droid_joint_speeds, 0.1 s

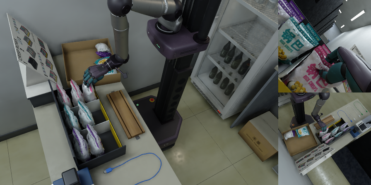R joints -15 69 -8 120 2 -78 -7, 542 58 1001, 57 -9 -82, 80 31 52, 6, tips 16 36 124, 21 56 125, 4 57 125, -13 53 122, -28 54 110. Torso joints 918. Base. Camera 683 838 1896, -32 -55 -77, -90 42 8

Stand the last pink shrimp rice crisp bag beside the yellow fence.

[0.06, 0.25, 0.01, -0.15, -0.04, -0.11, 0.06, 0.90, -0.004, -0.071, 0.013, 0.001, 0.072, 0.010, 0.000, 0.062, 0.006, -0.001, 0.063, 0.006, -0.005, 0.061, 0.005, 0.000, 0.000, 0.000, 0.00]
